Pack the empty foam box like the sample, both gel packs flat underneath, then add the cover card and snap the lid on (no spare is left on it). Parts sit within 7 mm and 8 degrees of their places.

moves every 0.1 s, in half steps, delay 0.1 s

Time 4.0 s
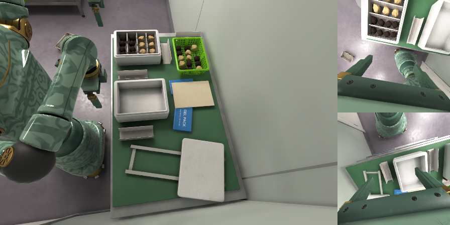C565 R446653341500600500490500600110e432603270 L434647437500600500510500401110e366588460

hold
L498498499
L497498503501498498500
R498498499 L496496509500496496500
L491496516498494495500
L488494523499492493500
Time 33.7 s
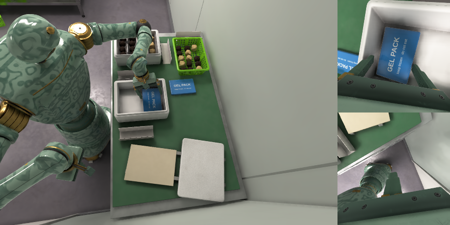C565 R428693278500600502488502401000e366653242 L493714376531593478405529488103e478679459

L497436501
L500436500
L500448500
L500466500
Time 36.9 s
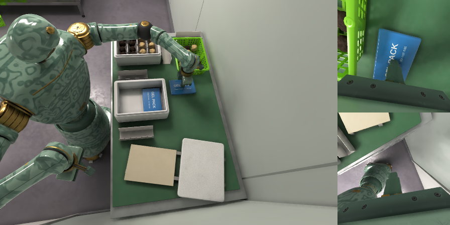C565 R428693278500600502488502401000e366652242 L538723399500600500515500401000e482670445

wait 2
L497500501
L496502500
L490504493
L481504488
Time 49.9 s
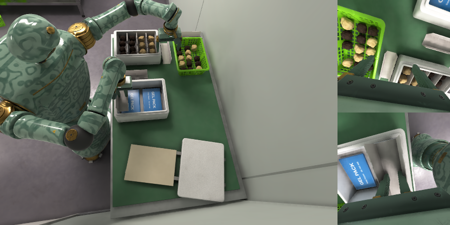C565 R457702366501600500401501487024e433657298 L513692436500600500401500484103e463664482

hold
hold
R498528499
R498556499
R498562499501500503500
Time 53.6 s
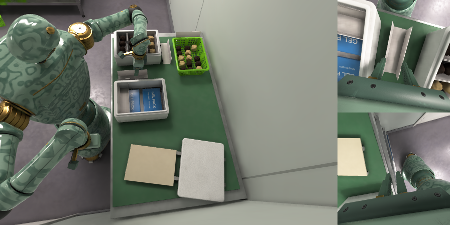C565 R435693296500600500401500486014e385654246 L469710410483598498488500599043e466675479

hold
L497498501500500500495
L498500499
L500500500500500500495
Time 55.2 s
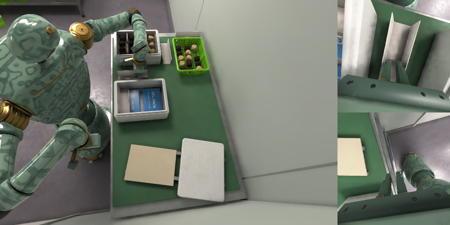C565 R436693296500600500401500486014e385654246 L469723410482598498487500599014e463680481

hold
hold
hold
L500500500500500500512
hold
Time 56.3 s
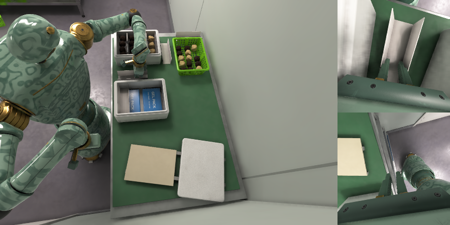C565 R435693296500600500401500486014e385654246 L469725410483598497487500599023e463682482

L501418498500486500500
L502392496500472500500
L511384485500456500500
L530390465500442500500
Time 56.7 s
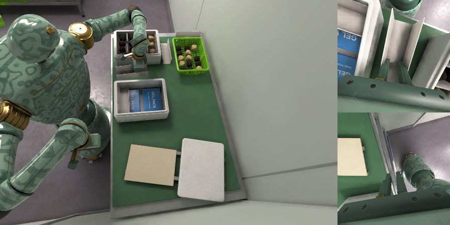C565 R436693296500600500401500486014e385654246 L469709410483598495475500597023e464674481

L553414442501430503500
L572450420501422503500
L582478411500414500500
L581496413500406500500
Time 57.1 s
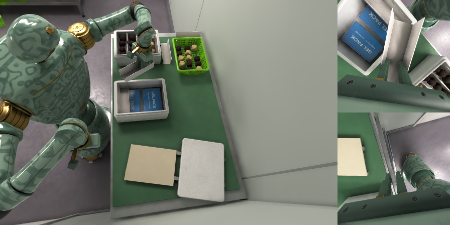C565 R435693296500600500401500486014e385654246 L477692401486598489438500578023e472663470

R497498501 L573508423498402499500
L564520432498406499500
L554534447498422499500
L537550466499448497500
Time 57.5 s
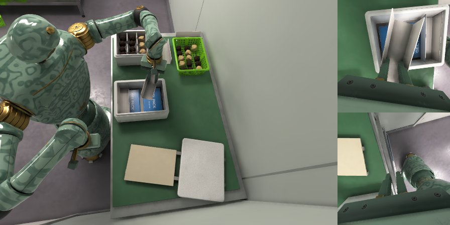C565 R435693296500600500401500486014e385654246 L495692381497599483401499512023e478660457

L519548482499472497500
L508526492
hold
hold
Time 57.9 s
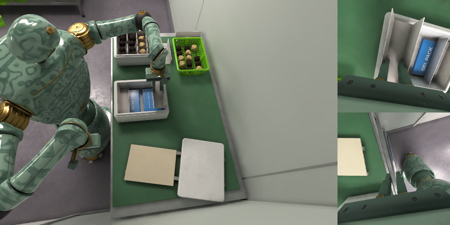C565 R435693296500600500401500486014e385654246 L501701376502599483401500487023e479663453

hold
L498528499
L499554497
L501562498
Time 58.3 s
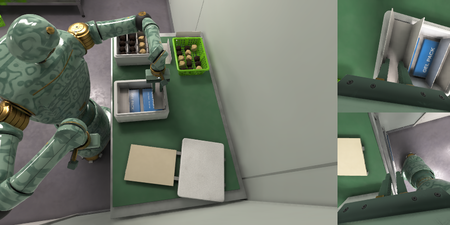C565 R435693296500600500401500486014e385654246 L501705376502598483401500487023e480664454

L500556500
L497542501
L498526499
L500512500
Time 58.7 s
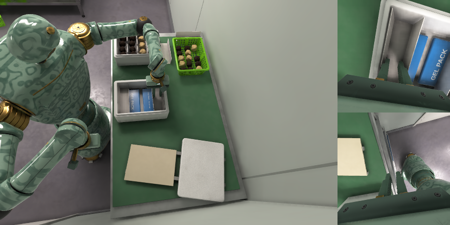C565 R435693296500600500401500486014e385654246 L501716376502598483401500487023e480671454

hold
hold
hold
L498498499500500500496
hold
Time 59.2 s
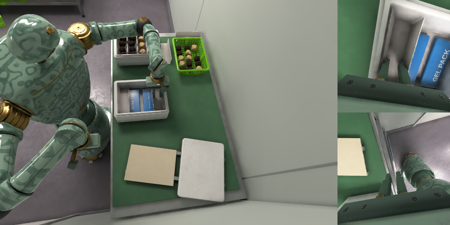C565 R435693296500600500401500486014e385654246 L501717376503598483401500487023e480672454

hold
L499500502500500500496
hold
hold
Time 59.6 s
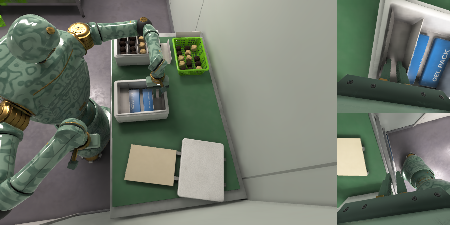C565 R435693296500600500401500486014e385654246 L501717376502598483401500487015e480672454

L498482499
L498456499
L498432504
L499418508
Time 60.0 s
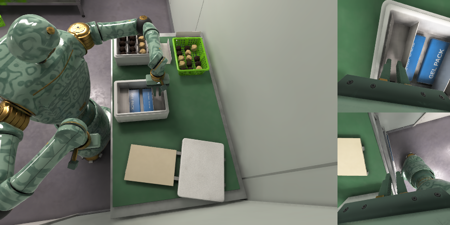C565 R435693296500600500401500486014e385654246 L501711376502598483401500487015e480670454

L502424531502502501500
L507442570504502502500
L511464601506500501500
L513484615508500501500
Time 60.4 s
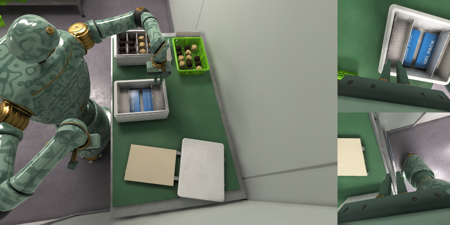C565 R435693296500600500401500486014e385654246 L502696386502599484401500488015e477662459

L513496617508500501500
L512500618508500501500
L512500618508500501500
L512500618508500501500
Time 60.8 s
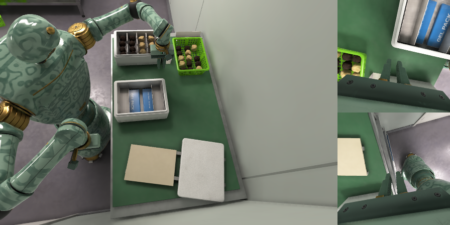C565 R435693296500600500401500486014e385655246 L505695411501599489401500488015e469662474

L513500617509500500500
L513500617509500500500
L514502619508498501500
L514506619508498501500
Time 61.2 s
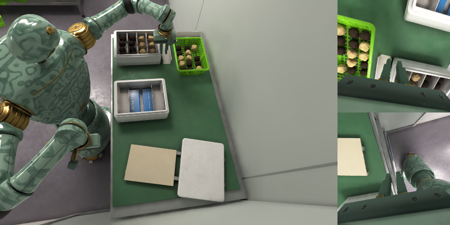C565 R435693296500600500401500486014e385655246 L508695436501600494401500488015e459664486

L512522612508500501500
L510548598506500501500
L507562570506500501500
L503562538
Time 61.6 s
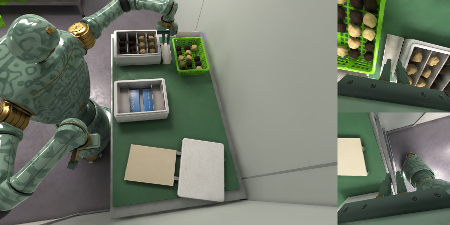C565 R435693296500600500401500486014e385654246 L510702459500600498401499487015e451667493

L503544514503500499500
L500518504
hold
L498498499
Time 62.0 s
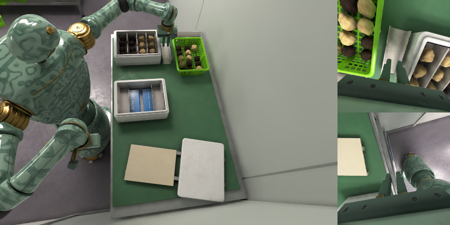C565 R435693296500600500401500486014e385654246 L511710462500600500401500488015e448669495

hold
hold
L501522498
L501546498500498500500
L501558498
